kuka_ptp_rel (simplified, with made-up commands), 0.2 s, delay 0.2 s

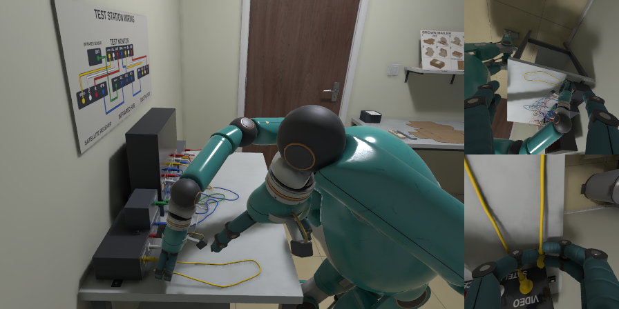R joints 131 6 -104 51 108 -61 -16, 563 195 25, 22 12 -97, 5 99 13, 4, tips 0 -12 129, 12 8 130, -12 9 132. L joints 143 123 -84 110 -48 102 44, 350 386 298, 12 -41 -90, 96 26 1, 126, tips 0 75 145, 12 -74 147, -12 -74 147. Torso joints 383. Base. Camera 408 780 613, -1 -92 -38, -100 -1 4

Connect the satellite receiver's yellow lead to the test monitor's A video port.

R: PTP_REL {A1 3.22, A2 2.15, A3 -0.42, A4 1.98, A5 2.95, A6 -2.31, A7 -1.41}
R: GRIP(0.0)
L: PTP_REL {A1 -0.05, A2 0.03, A3 -0.07, A4 0.06, A5 -0.02, A6 -0.07, A7 -0.03}
